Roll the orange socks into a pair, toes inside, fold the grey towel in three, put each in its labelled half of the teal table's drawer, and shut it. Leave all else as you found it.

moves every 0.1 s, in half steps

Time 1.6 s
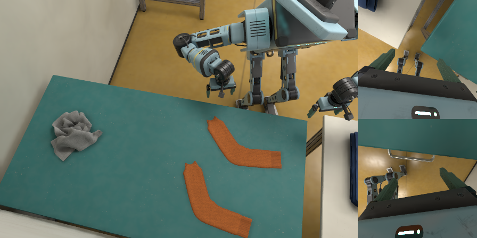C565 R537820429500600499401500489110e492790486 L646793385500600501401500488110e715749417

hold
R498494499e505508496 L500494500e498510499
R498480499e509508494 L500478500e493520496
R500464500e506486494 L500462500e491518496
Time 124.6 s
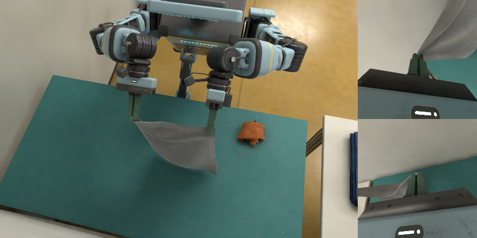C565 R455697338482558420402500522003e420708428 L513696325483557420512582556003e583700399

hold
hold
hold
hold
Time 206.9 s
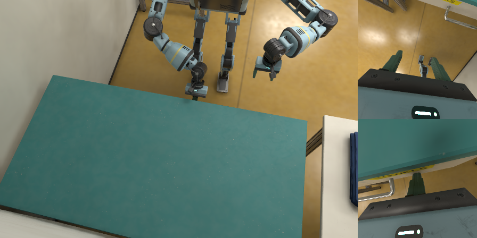C565 R505846424488584447402499521000e454773498 L590804442500600499402500521075e653758485

hold
hold
R504496522
R511488545500500500524
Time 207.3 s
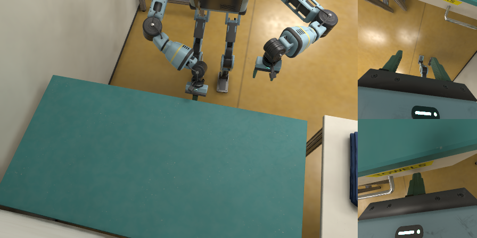C565 R506845427488584447402499521000e453773498 L590804442500600499402500521075e653758485

R517470566e470482504
R517448574500500500540e468472502
R517428572500500502540e470464502
R515412562500500502540e476458501
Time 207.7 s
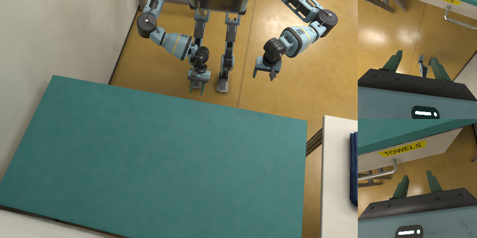C565 R509835441488584446402499521046e447768499 L590803442500600499402500521075e653758485

R512402549500500500538e479450498
R508404537e485450497
R504438522
hold
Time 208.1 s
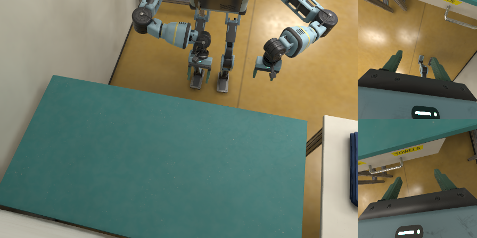C565 R510817449488583446402499521084e443759499 L590803442500600499402500521075e653758485

hold
R500500498
hold
hold
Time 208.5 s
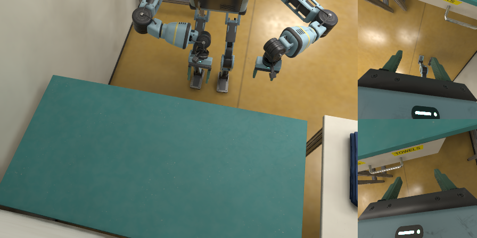C565 R510817449488584446402499521084e443758499 L590804442500600499402500521075e653758485

hold
hold
hold
hold
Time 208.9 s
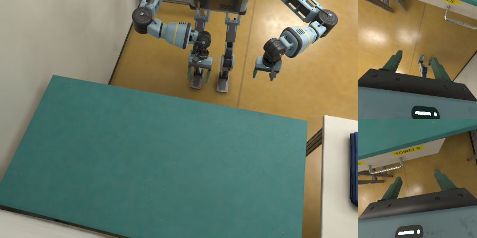C565 R510817448488584446402499521084e443758499 L590804442500600499402500521075e653758485

done
